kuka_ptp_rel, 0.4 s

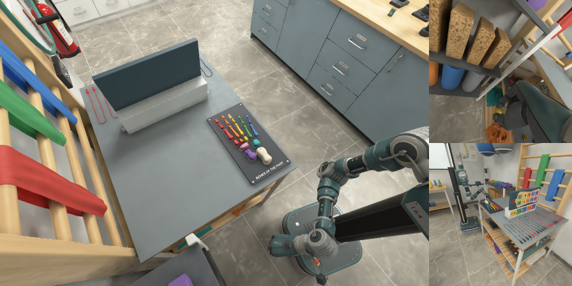R joints 5 14 -40 113 -18 -87 57, 441 -38 732, 2 0 -100, 96 -29 2, 2, tips 14 33 125, 16 57 126, 6 44 70, -10 41 62, -21 40 57. Torso joints 676. Base. Camera 666 -88 1692, -13 -46 -88, -95 31 -2

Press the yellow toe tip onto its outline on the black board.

PTP_REL {A1 0.54, A2 4.12, A3 4.60, A4 8.56, A5 6.20, A6 -4.65, A7 -5.53}
GRIP(0.0)
